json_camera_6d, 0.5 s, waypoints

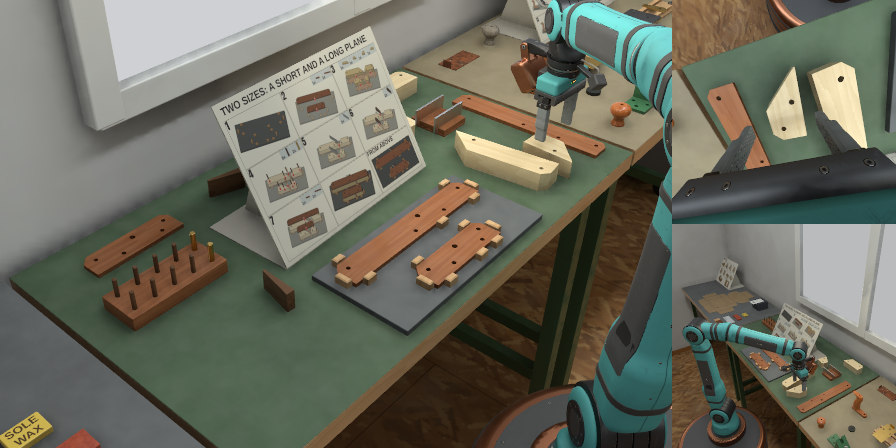R 436 -196 1601, 1 80 59, -71 43 -57, 84. Base. Camera 1730, -1 -80 -60
{"arm": {"position": [0.436, -0.196, 1.601], "rotation": [0.708, 0.415, -0.571, -0.706, 0.426, -0.566], "gripper": 0.084}, "base": [0.000, 0.000, 0.000]}

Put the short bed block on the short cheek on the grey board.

{"arm": {"position": [0.436, -0.154, 1.629], "rotation": [0.708, 0.415, -0.572, -0.707, 0.427, -0.565], "gripper": 0.084}, "base": [0.000, 0.000, 0.000]}
